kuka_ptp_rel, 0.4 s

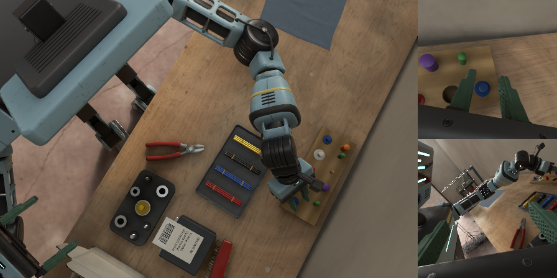R joints 68 40 20 117 -54 88 5, 391 -270 317, 12 99 -7, 91 -14 -39, 110. L joints 106 24 -65 72 -131 70 38, 755 157 79, 66 -11 -75, -13 -99 3, 32. Torso joints 374. Camera 579 -19 1055, -12 13 -99, 71 70 1

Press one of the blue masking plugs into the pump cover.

L: PTP_REL {A1 -2.94, A2 0.14, A3 -0.89, A4 -0.06, A5 -1.96, A6 -2.91, A7 0.91}
